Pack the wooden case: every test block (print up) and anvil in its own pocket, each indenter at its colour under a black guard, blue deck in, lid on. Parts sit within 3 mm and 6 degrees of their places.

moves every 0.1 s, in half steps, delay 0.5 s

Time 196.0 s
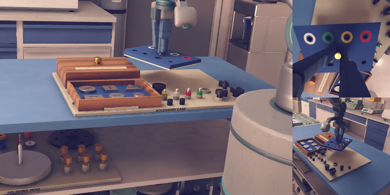C520 R519584606501600500537500407019e559465539

R453494436499572502500
R452494438499574503500
R452494438498574501500
R452494438500572500500
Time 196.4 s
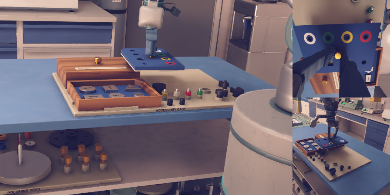C520 R509584593501600500486500401019e554462532

R454494438500572500500
R454494438500574503500
R456496440499570502500
R459500447499562502500
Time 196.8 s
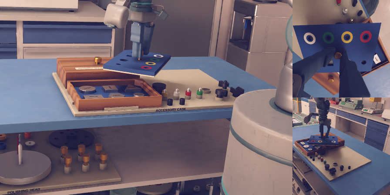C520 R499584581500600500438500421019e550460526

R468510456500548500500
R478520470500532500500
R491530483500518500500
R498540494
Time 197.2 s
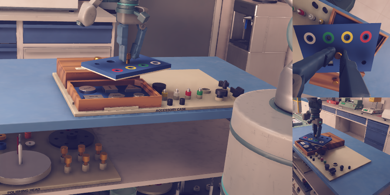C520 R489584569500600500407500462019e545460520

R502540498
R502528498500500500500
R502512496
hold
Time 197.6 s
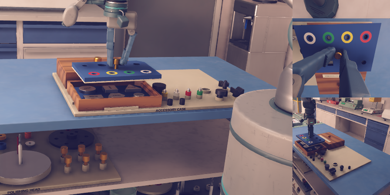C520 R482587560500600500400500497019e541461517

hold
hold
hold
hold
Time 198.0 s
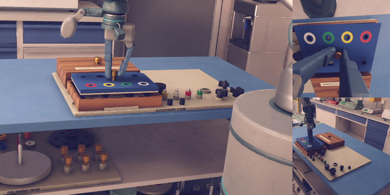C520 R481595560500600500400500501019e537465519

hold
R502496498500498500500
R502498500500494500500
R502502500
R502508498
R502510496
R502508496
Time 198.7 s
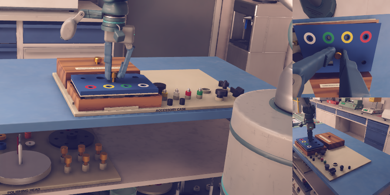C520 R481596560500600500400500501019e537465519

hold
hold
hold
R502498500502500502526
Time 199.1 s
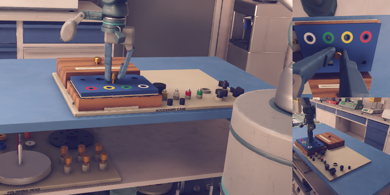C520 R481597560500600500400500498019e537466520

hold
hold
hold
hold
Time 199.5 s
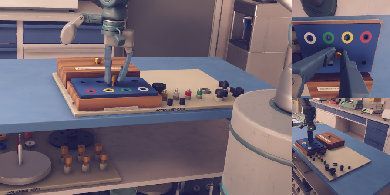C520 R481599560500600499400500498019e536467520

hold
R502496496
R498490496
R496480498
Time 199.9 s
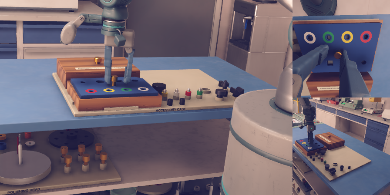C520 R481599560500600500400500498045e536467520

R496470498
R502466498
R512460500
R526456503500498500500
R548460507500496500500
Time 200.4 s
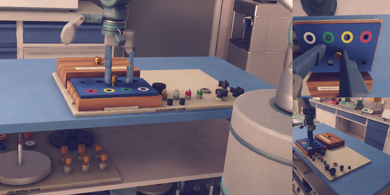C520 R481599560499600500400499498045e536466520

R570470512500494500500
R589484517500492500500
R601492519500490500500
R607496519500490498500
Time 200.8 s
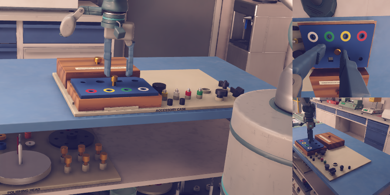C520 R481592560499600500400499498045e539463518

R609496519500490498500
R609498519500490498500
R609498519500490498500
R606496519500490498500
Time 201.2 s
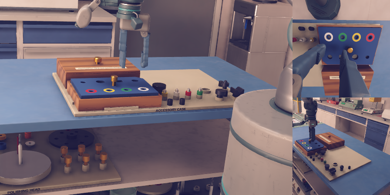C520 R491587562499600500400499495045e548457518

R606498519500490498500
R606500519500490498500
R608502521500490498500
R608506521500490498500
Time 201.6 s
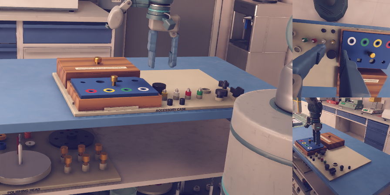C520 R512586566499600500401499487045e559452519

R608516519500490498500
R607524519500490498500
R604528520501490498500
R597532518501492498500
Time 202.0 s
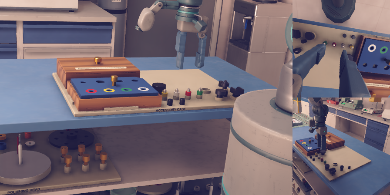C520 R536587571499600499402499479045e569448520

R585534516501494498500
R561532512503496497500
R538530507501496496500
R516524501501498498500
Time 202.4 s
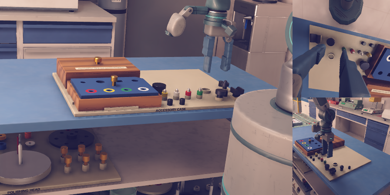C520 R557590575499600499404499472045e578448524

R506518500
hold
hold
R501498498
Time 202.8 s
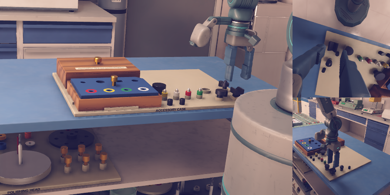C520 R574597578499600499406499467045e585450531

hold
hold
hold
hold
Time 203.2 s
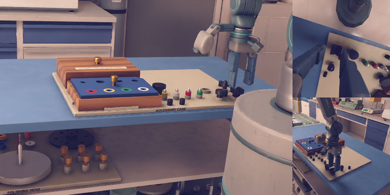C520 R577601579500600499406499466045e585453534

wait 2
R499502497
R498506495
R499514496
R501522498
R501528498
R501526498
R503516499
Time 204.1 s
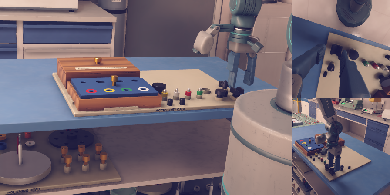C520 R576601579500600500406500466045e585453534

R506506500
hold
hold
R501498498
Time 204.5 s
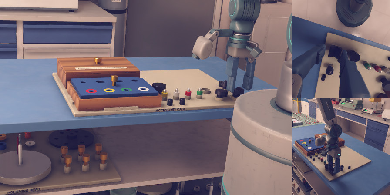C520 R576605579500600499406500466045e584455538

hold
hold
R501498498500500500476
hold
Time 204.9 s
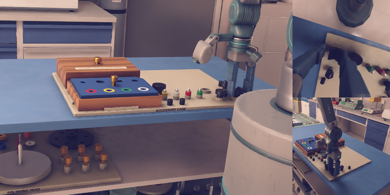C520 R577608579500600499406500466045e584457540

hold
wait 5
R501494498
R501488498
R501478498
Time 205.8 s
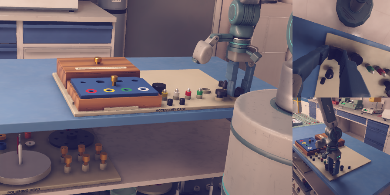C520 R577608579500600499406500466032e584457540

R501472496
R495462496
R484454497
R463448495
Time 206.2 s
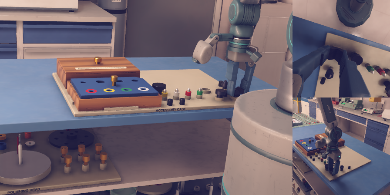C520 R577608579500600499406500466031e584457540

R439452493
R414458491
R395466490
R387472490
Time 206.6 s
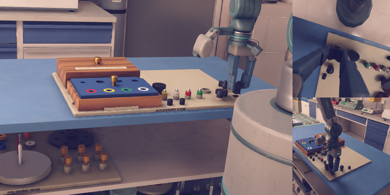C520 R576602579500600500406500467031e585454536

R384480486
R386486487
R386492487
R385496489
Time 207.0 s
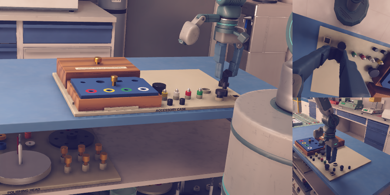C520 R562593577500600500406500467031e580450528

R385498489
R386498487
R386496487
R386496487
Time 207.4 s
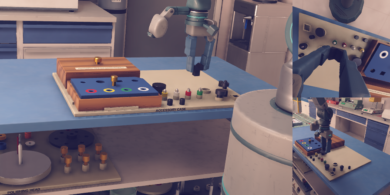C520 R539590576501600500406501467031e570450525

R386498487
R391502489
R402506490
R424514492
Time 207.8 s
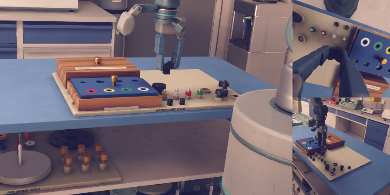C520 R516590573501600500406501467031e558455524

R450520493
R474522495
R491518497
R501510498
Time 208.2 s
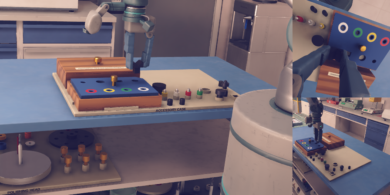C520 R493590572501600500406501467031e546461524

R503504499
hold
hold
hold
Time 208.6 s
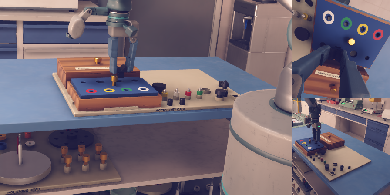C520 R483595571500600499406500467031e539467525

hold
hold
hold
R503496499
R504498499
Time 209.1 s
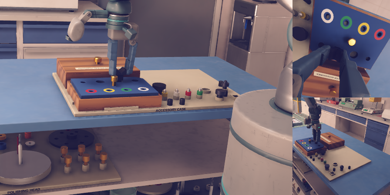C520 R483596571500600500406500467031e538468525

R504504499
R503510497
R501516496
R501516496
R503512499
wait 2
R503498499501500498510
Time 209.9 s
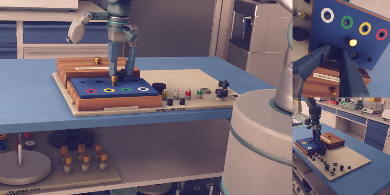C520 R484598571500600499406500467031e538469526

R503498499501500498508
hold
hold
R503494497
R501484496
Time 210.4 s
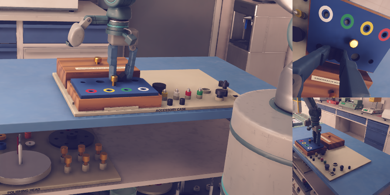C520 R484600571500600499406500467031e537470526

R498470495
R497456497
R501448498
R512448502
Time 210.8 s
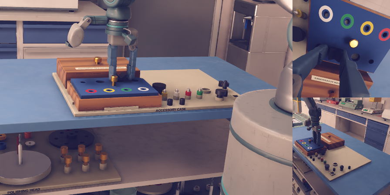C520 R484600571501600500406500467039e537470526

R526456505
R550472514
R572486519
R593494525
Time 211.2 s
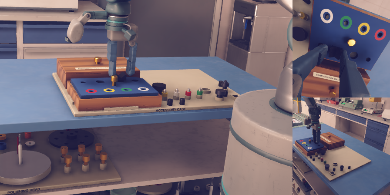C520 R483596570501600500406500467039e538468525

R604496529
R610496531
R610498531
R610498531
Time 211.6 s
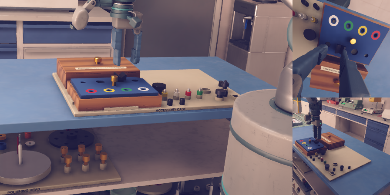C520 R488588572500600500406500466039e543463523

R610498531
R610496531
R610498531
R610504531
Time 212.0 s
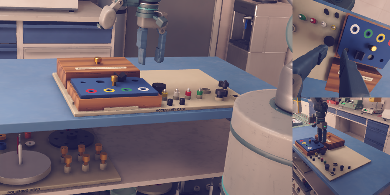C520 R508587578500600500406500467039e554458526

R610510531
R610518531
R608524530
R601530527
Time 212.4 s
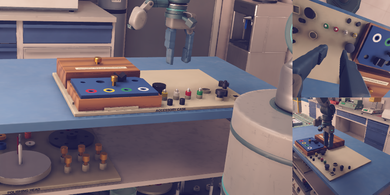C520 R529587584500600499406500466039e564454528

R587532525
R562532516
R539528510
R518522504
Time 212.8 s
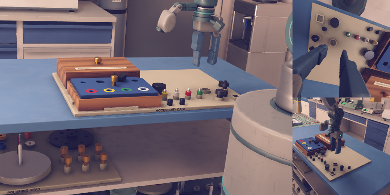C520 R551589591500600499406499466039e574454532

R506516500
R500508500502500501500
hold
hold
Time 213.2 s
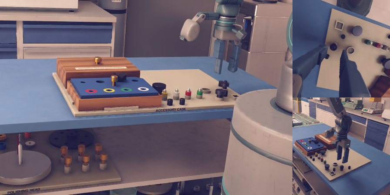C520 R569596596500600499406499467039e582457539

hold
hold
hold
hold
